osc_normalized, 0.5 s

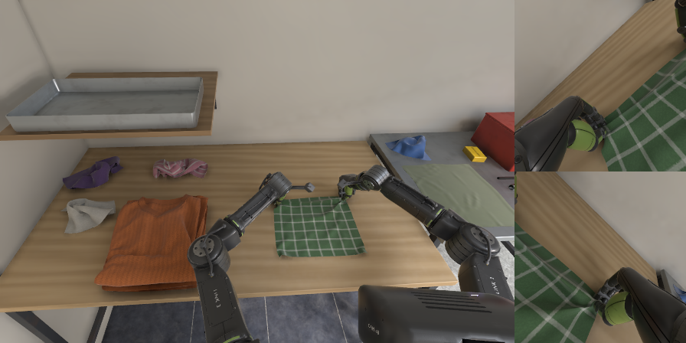R 682 -167 15, 2 0 -100, 99 16 2, 0, tips 14 43 122, 18 55 125, 3 51 124, -13 48 122, -28 50 109. L 667 90 16, 3 0 -100, -100 8 -3, 0, tips 16 -48 121, 21 -58 126, 4 -54 124, -13 -50 122, -28 -52 109. Base. Camera -47 225 777, 76 -6 -65, -6 -100 1

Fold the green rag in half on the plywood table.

[-0.139, 0.002, 0.225, 0.030, -0.179, -0.001, 1.00, 0.000, 0.000, 0.000, 0.000, 0.000, 0.000, 0.000, 0.000, 0.000, 0.000, 0.000, 0.000, 0.000, 0.000, 0.000, -0.130, -0.005, 0.231, -0.024, -0.184, -0.045, 1.00, 0.000, 0.000, 0.000, 0.000, 0.000, 0.000, 0.000, 0.000, 0.000, 0.000, 0.000, 0.000, 0.000, 0.000, 0.000, 0.000, 0.000, 0.000]
